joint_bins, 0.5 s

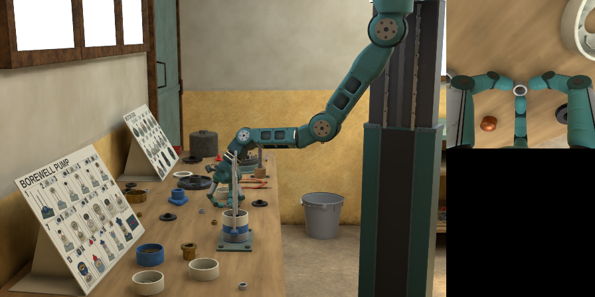R joints 78 25 60 28 -55 132, 225 -473 1, 0 0 -100, -76 65 0, 26, tips 0 -21 137, 19 11 137, -18 10 137. Torso joints 725. Base. Camera 1702 517 565, -81 -55 -20, -56 83 -2

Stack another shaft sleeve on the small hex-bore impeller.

128 128 128 128 128 128 4 128 131 127 122 124 126 134 125 126 128 128 128 128
